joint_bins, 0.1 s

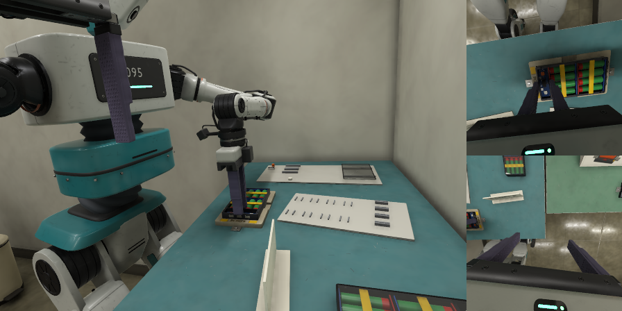R joints -14 131 28 113 -50 83 -145, 372 -309 297, 0 0 -100, 0 -100 0, 128. L joints 66 35 -82 124 -110 96 96, 331 105 41, 1 1 -100, -17 99 0, 29. Torso joints 318. Base. Camera 633 -452 329, -47 85 -23, 88 46 -10

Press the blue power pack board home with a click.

128 128 128 128 128 128 128 255 128 129 129 128 130 127 127 78 128 128 128 128
